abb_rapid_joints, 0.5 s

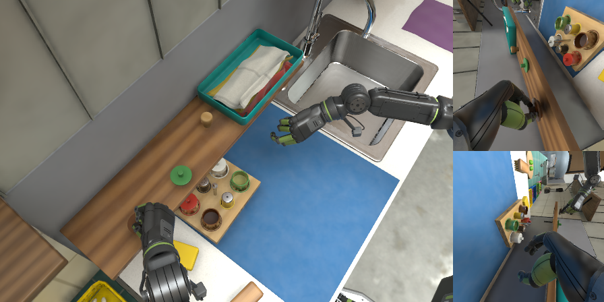R joints 84 57 -82 86 113 -39 -93, 632 -243 175, 75 3 -66, -4 100 0, 43, tips 15 18 125, 24 75 125, 6 76 125, -10 40 66, -21 39 60. L joints 98 40 -85 71 88 -41 -60, 719 218 287, 76 22 -61, -28 96 0, 1, tips 15 -35 124, 17 -59 126, 7 -45 63, -10 -42 56, -22 -41 51. Torso joints 476. Base. Camera 427 283 1038, 29 -38 -88, -79 -61 0
T_ROB_R: MoveAbsJ [84.3,56.9,-82.3,85.7,112.7,-38.6,-93.4], vmax, fine, tool0;
T_ROB_R: g_MoveTo 42.6;
T_ROB_R: Set_thumb [15.0,17.9,124.8];
T_ROB_R: Set_index [23.6,75.3,125.4];
T_ROB_R: Set_middle [6.2,75.7,125.3];
T_ROB_R: Set_ring [-9.8,40.5,65.7];
T_ROB_R: Set_little [-21.1,39.4,59.5];
T_ROB_L: MoveAbsJ [98.4,40.5,-85.2,71.0,88.1,-41.1,-59.8], vmax, fine, tool0;
T_ROB_L: g_MoveTo 1.3;
T_ROB_L: Set_thumb [15.3,-35.4,124.4];
T_ROB_L: Set_index [17.0,-58.7,125.9];
T_ROB_L: Set_middle [6.7,-44.7,62.9];
T_ROB_L: Set_ring [-9.9,-42.4,56.2];
T_ROB_L: Set_little [-21.7,-41.0,51.1];
Set_torso [476.4];
Set_base [0.0,0.0,0.0];

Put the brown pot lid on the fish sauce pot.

T_ROB_R: MoveAbsJ [84.4,56.9,-82.3,85.6,112.7,-38.7,-93.4], vmax, fine, tool0;
T_ROB_R: g_MoveTo 42.8;
T_ROB_R: Set_thumb [15.0,18.1,124.8];
T_ROB_R: Set_index [23.7,75.1,125.4];
T_ROB_R: Set_middle [6.3,76.1,125.4];
T_ROB_R: Set_ring [-9.8,40.4,65.1];
T_ROB_R: Set_little [-20.8,39.4,59.7];
T_ROB_L: MoveAbsJ [101.9,45.9,-89.2,86.0,79.9,-41.1,-44.9], vmax, fine, tool0;
T_ROB_L: g_MoveTo 0.0;
T_ROB_L: Set_thumb [16.9,-50.9,119.4];
T_ROB_L: Set_index [18.7,-43.7,120.6];
T_ROB_L: Set_middle [6.7,-44.7,62.7];
T_ROB_L: Set_ring [-10.0,-42.6,56.1];
T_ROB_L: Set_little [-20.9,-40.2,51.7];
Set_base [0.1,-0.2,0.0];
